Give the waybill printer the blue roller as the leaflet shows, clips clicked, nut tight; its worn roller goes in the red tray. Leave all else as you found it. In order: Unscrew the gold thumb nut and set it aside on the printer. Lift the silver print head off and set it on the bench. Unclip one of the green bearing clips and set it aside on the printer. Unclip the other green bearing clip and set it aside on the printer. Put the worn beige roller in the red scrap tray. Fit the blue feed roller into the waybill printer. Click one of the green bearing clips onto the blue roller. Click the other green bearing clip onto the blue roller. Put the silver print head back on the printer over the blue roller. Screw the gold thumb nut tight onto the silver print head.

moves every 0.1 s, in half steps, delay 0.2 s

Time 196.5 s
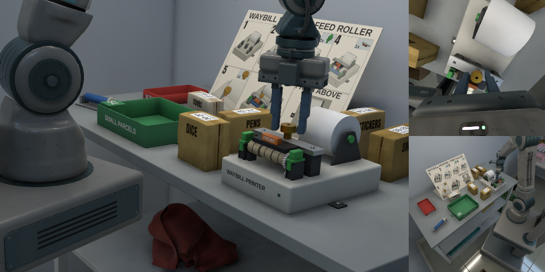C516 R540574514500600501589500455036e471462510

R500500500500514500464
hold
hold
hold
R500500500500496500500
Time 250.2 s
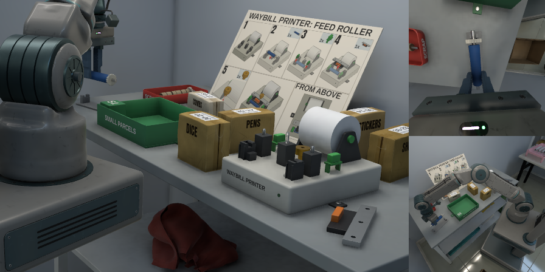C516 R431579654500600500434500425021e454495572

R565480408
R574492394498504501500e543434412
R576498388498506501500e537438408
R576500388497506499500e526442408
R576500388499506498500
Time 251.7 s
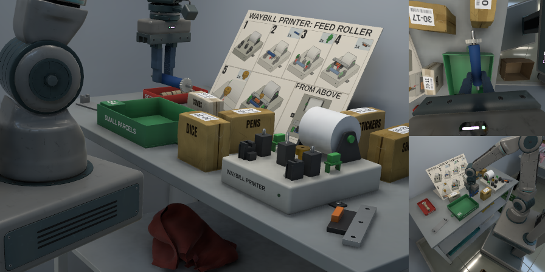C516 R483568580500600501426500432021e458458513

R576498388500504500500
R576500388498504501500
R577500390497506499500
R576500388
R576500388499504498500
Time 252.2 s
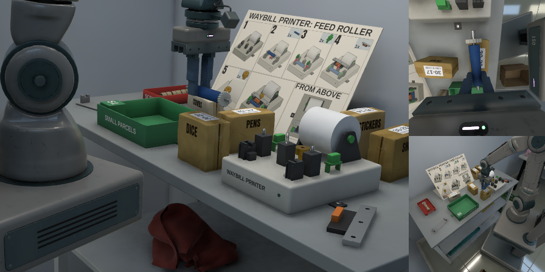C516 R503568552500600501423500436021e452456503

R576500388500504500500
R574504394500506500500
R562520411
R546538432497504499500
R528552461
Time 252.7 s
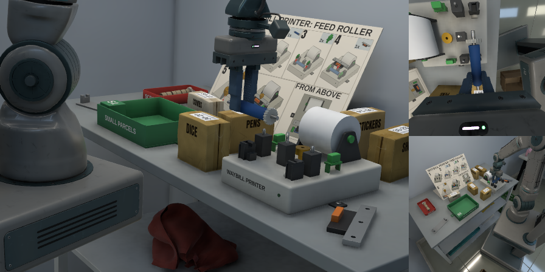C516 R522568524499600501421500439021e457456499

R513552484
R501534497
hold
hold
hold
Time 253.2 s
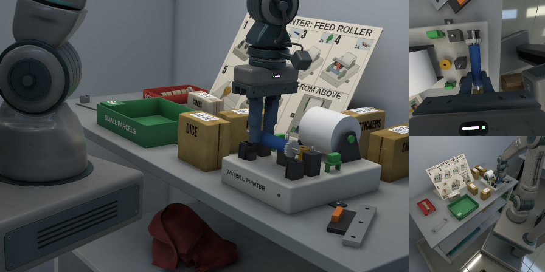C516 R529579514500600500420499440021e468459497

R500510500
R500522500501498497500
R500526500
R500522500
R500512500
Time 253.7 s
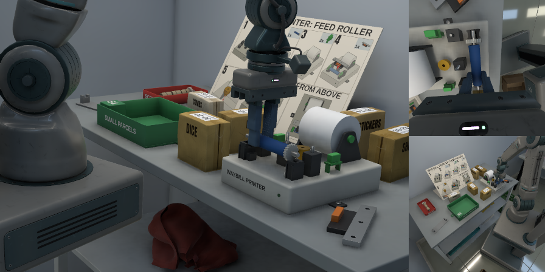C516 R529581514500600500420500440021e470460497

hold
R500500500
hold
R500500500500500500510
hold
R500496500
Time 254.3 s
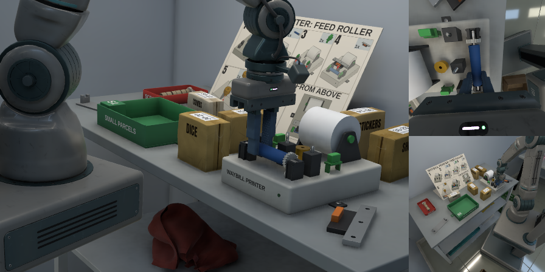C516 R529584514501600500420501440021e472460497

R500480500
R500460500
R502450506
R508454514
R520472535
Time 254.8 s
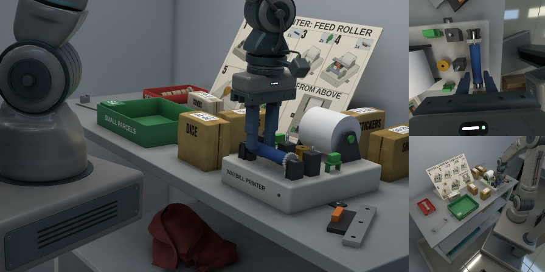C516 R529580514501600500420501440031e469459497

R532488554
R541498572
R543500578e551520514
R534500566501500502500
R526500544
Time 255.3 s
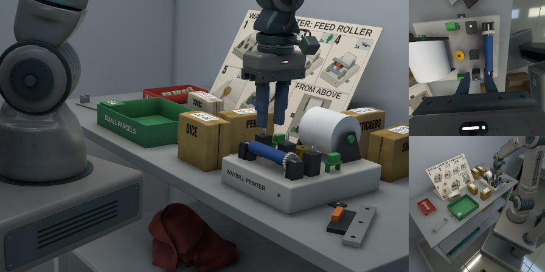C516 R535574524501600500420501440031e470460499

R512500521
R503500507
hold
R500500500
R500504500
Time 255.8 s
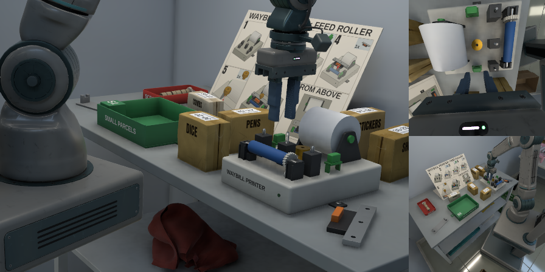C516 R540574534500600500420500440031e477463502

R500524500
R498544501500502500500
R499548503
R498536501
R500520500
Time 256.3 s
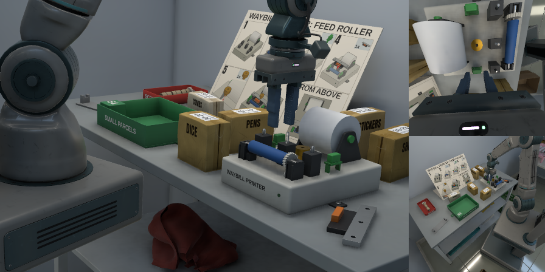C516 R540578534500600500420500440031e479464502

R499510498
hold
hold
R500500500500500500469
hold
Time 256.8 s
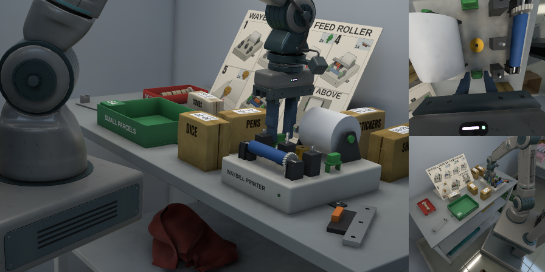C516 R540583534500600500420500441031e483466503

hold
hold
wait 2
R502474499
R500446500
R494426496
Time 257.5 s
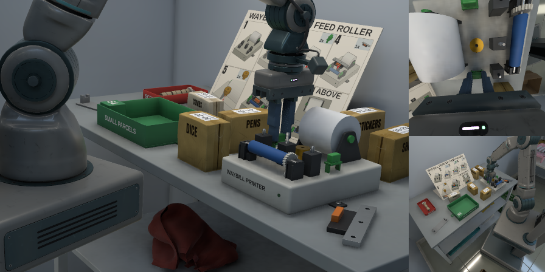C516 R540583534500600500420500441021e483466503

R485428489
R464450469
R442476452
R432498443
R436510448
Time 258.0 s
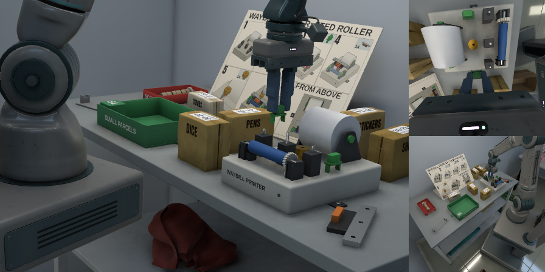C516 R537569532500600500420500441021e471460500

R456526464
R477536481
R493530494
hold
hold
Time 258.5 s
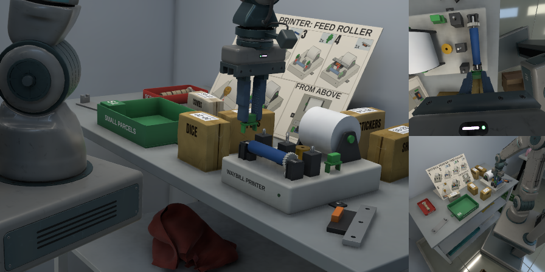C516 R524572521500600501420500441021e461457498

hold
R504506499
R504512499
R504514499
R500512500
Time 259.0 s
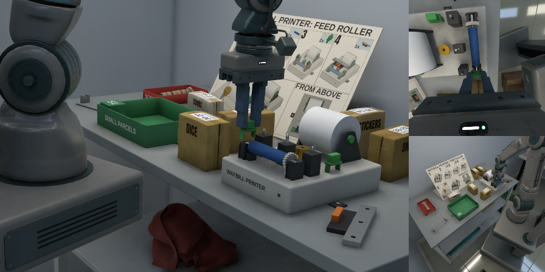C516 R524574521500600500420500441021e462457498

R498510501
R497506503
R497504503
R497502503502500499500
R499506503
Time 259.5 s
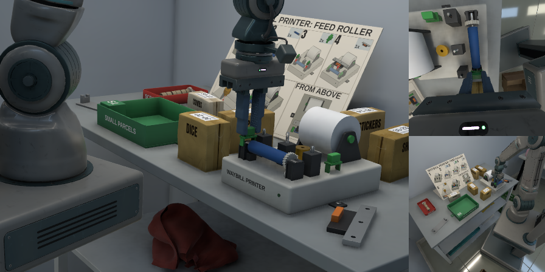C516 R524577521500600500420500441021e464458498

R500510500
hold
R502504499
hold
R500500500
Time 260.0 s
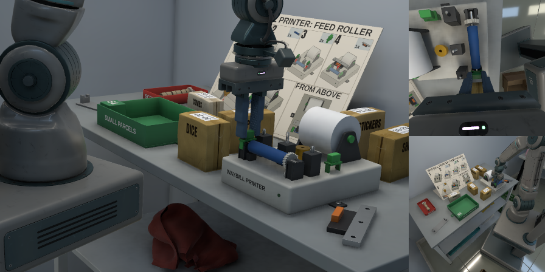C516 R524579521500600501419501441021e465458498

R500502500
R500508500
R500516500
R500522500
R500528500
R501528502
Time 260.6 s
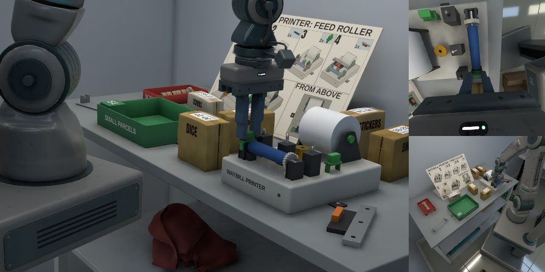C516 R524579521500600501420501441021e466458498

hold
R501518502
R501506502
R500500500
R500494500
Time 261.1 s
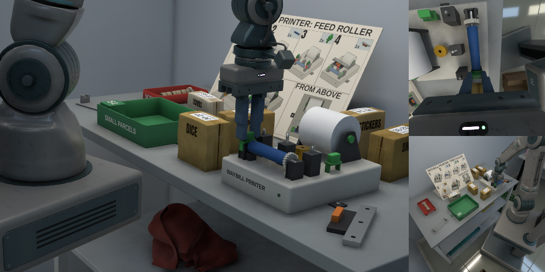C516 R524579520500600501420501441021e466459498

hold
R501492502
hold
hold
R501492502500500500510
hold
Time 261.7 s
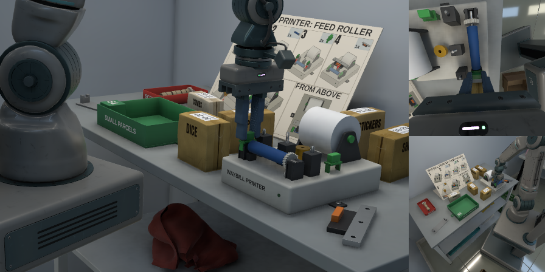C516 R524579520500600501420501441021e465458498

hold
R499502498
R499492498
R499472498
R507464497
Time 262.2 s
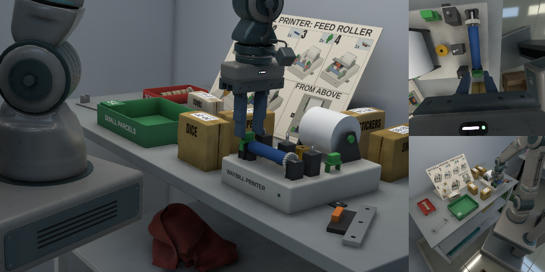C516 R524578521500600501420501441031e465458498

R522474491
R547488484
R575496473
R596500465
R608502458
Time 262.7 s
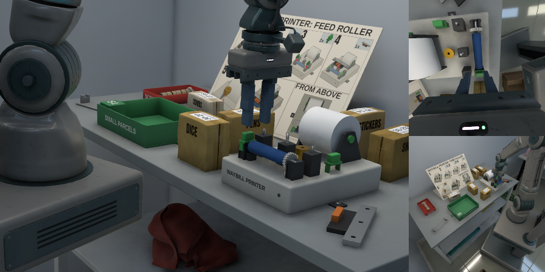C516 R528572519500600501420501441031e464458498

R606502458
R597500462499500498500
R574504471
R549508483
R525510492
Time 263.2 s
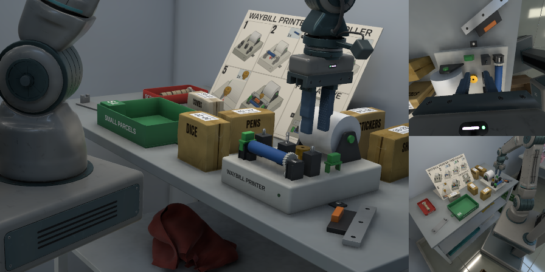C516 R554572509500600501420500441031e482465494

hold
hold
hold
R500500500
R500504500
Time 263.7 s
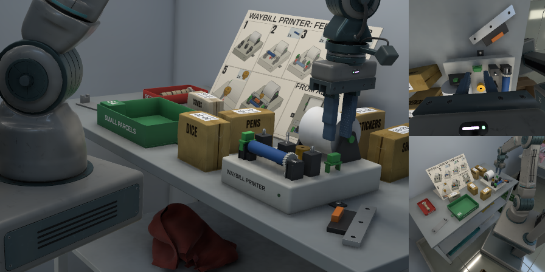C516 R560574507501600501420501441031e487468493

R500522500
R498542501
R498546501
R498536501
R500520500
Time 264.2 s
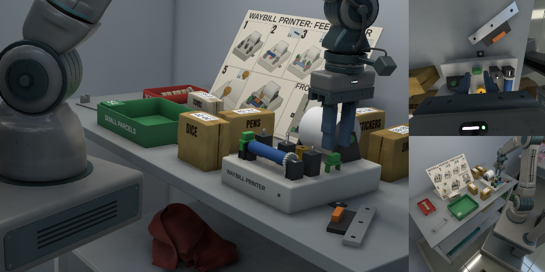C516 R560579507501600501420501441031e489469493

R500510500
hold
hold
R500500500500500500469
hold
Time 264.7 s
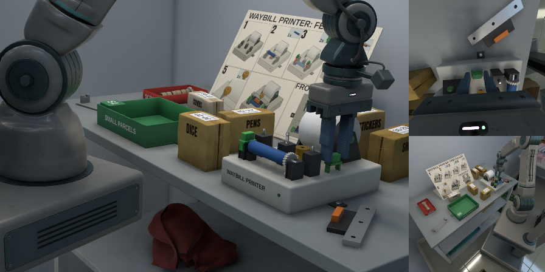C516 R560583507501600501420501441031e492471493

hold
hold
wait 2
R500474500
R500446500
R494426496
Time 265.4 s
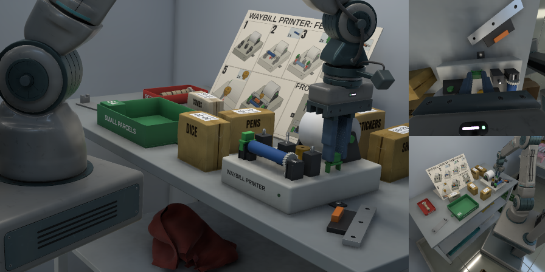C516 R560583507500600501420501441021e492471493

R484430491
R460450475
R435476461
R424498455
R427510458
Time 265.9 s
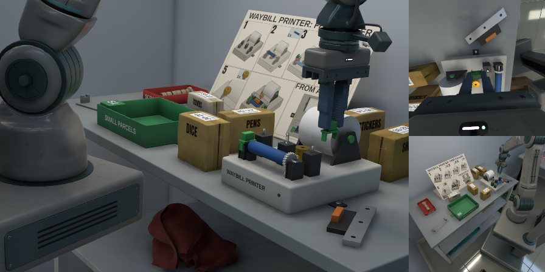C516 R555568504501600500420501441021e482465493

R450526472
R475536486
R494530496
R499512498
hold
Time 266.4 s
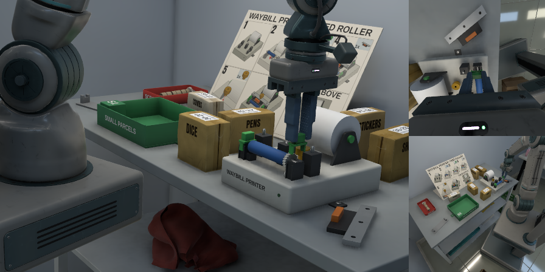C516 R542573496500600501420501441021e472461491

hold
R502508499
R501514497
R501516497
R499512498
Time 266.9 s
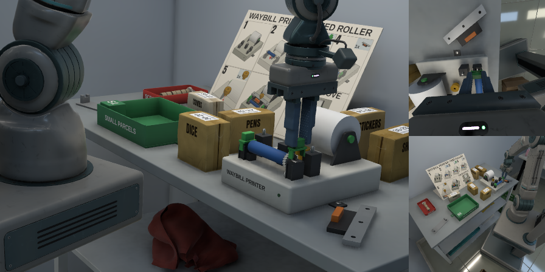C516 R542575496501600500420501441021e473461491

R498508501
R498506505
R496506506
R496506506
R499508503
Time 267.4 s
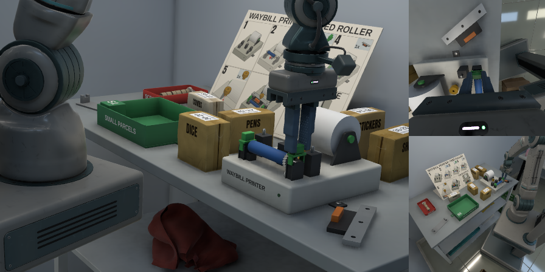C516 R542577496501600500420501441021e475462491

R500508500
R502508499
hold
hold
hold
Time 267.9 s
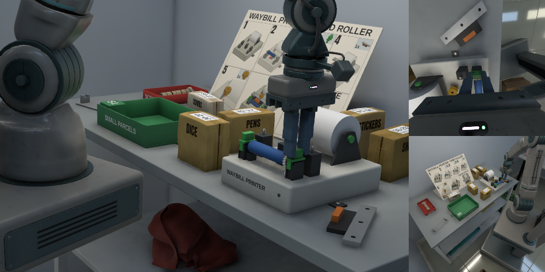C516 R542579496500600500420501441021e476462491

R500508500
R500516500
R500524500
R500530500
R500532500
R501528502
R501518502
